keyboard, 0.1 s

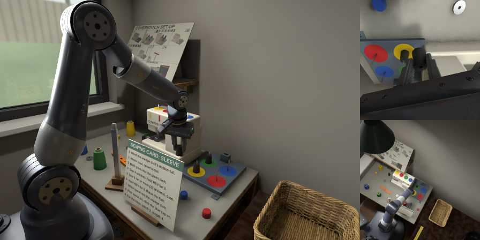R 13 378 729, 9 97 22, -92 0 38, 27. Base. Camera 520, 1 33 94, 100 -4 0

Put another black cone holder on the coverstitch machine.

> d22 r2 s7 i1 e1 x5
